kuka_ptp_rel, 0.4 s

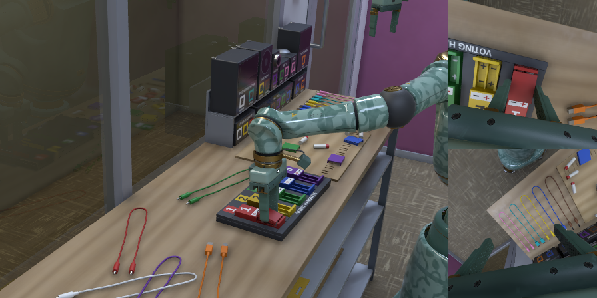R joints 140 38 -105 99 -99 117 -151, 480 -184 1109, 0 0 -100, 19 98 0, 110. L joints 121 93 -122 58 123 -100 6, 296 748 848, -11 1 -99, -18 98 3, 41. Torso joints 244. Base. Camera -379 1810 1555, 56 -73 -40, -78 -62 4

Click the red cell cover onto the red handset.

R: PTP_REL {A1 -0.07, A2 -0.13, A3 0.00, A4 -0.08, A5 0.00, A6 -0.03, A7 0.05}
L: PTP_REL {A1 -1.73, A2 -4.31, A3 -0.80, A4 -4.58, A5 3.01, A6 -4.23, A7 1.10}
L: GRIP(34.8)
